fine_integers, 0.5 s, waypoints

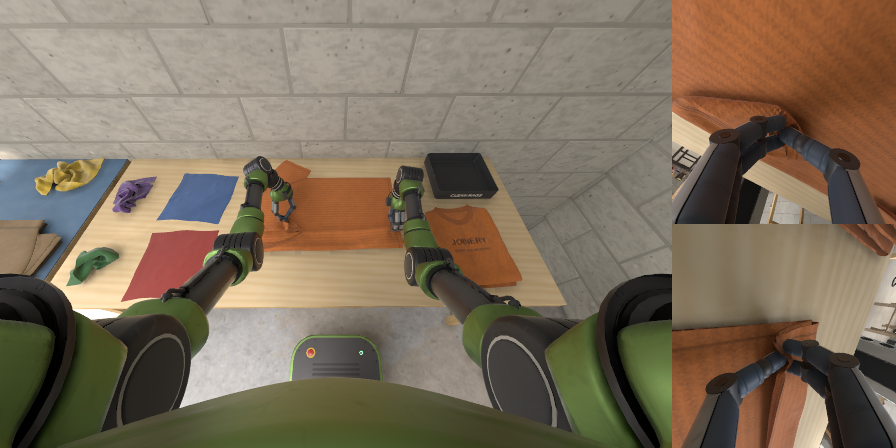R 582 -243 31, -59 -1 -81, -79 -21 58, 0, tips 0 -6 141, 12 7 144, -12 5 144. L 629 214 42, -40 0 -92, 50 -84 -21, 0, tips 0 4 141, 12 -7 144, -12 -6 144. Base. Head 0 58. Camera 105 0 831, 53 0 -85, 0 -100 0
58185,-24313,3124,20738,-16710,-6670,0,0,-577,14144,1151,736,14426,-1151,533,14393,62912,21410,4192,-28514,-8364,5971,0,0,379,14109,1151,-669,14414,-1151,-637,14413,0,0,0,1,10114

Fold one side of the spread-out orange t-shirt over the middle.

58585,-24313,2924,20748,-16719,-6661,0,0,863,13404,1152,-660,13774,-1152,-714,13796,63512,21410,3992,-28528,-8371,5934,0,0,-1070,13309,1151,616,13800,-1151,681,13789,-6,-46,0,4,10116
